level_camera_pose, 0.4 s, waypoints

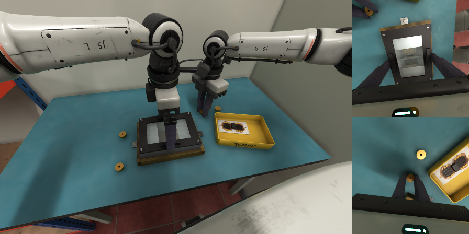R 111 392 399, 0 100 0, 53 0 -85, 23. L -27 334 268, 0 100 0, 18 0 -98, 128. Base. Camera 406, 0 73 68, 100 0 0
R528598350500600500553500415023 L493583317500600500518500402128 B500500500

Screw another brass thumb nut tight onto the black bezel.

R527590349500600500557500417014 L486576312500600500548500412088
